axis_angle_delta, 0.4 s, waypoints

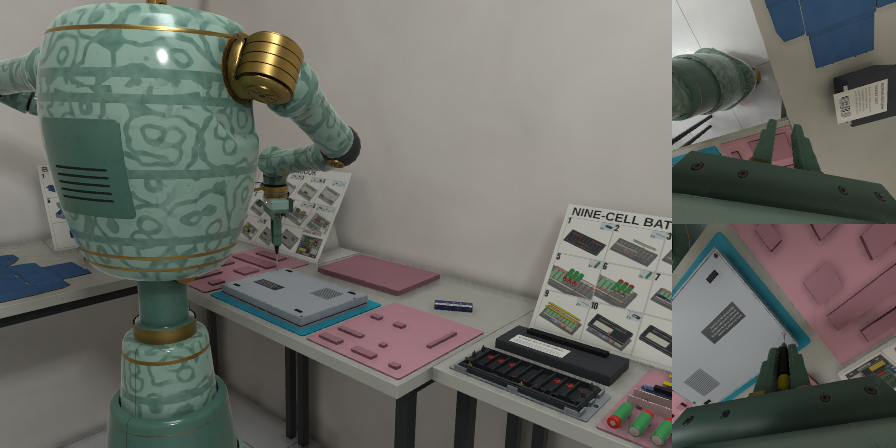R 439 -2 116, 1 0 -100, 72 69 1, 14. L 264 387 199, 1 0 -100, 76 65 1, 22. Base. Camera -842 -786 506, 88 42 -22, 43 -90 1

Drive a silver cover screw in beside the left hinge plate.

right position: 0.0 -0.1 0.3; rotation: 0.00 0.01 1.00 54.1; gripper: 0.0
left position: 0.0 0.0 0.0
